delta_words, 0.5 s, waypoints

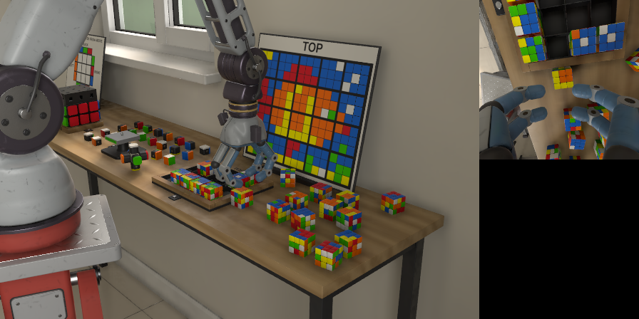R 0 442 1075, -1 100 1, 82 0 57, 35, tips 18 -26 130, 18 25 131, -18 25 130, -18 -26 131. Base. Camera 1286, -1 34 94, 100 2 0

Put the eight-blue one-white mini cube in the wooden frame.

R right 115 down 11 near 96 tipnear 1 cw 6 tipright 1 open 1t500500500i500499500m500500500r500500500
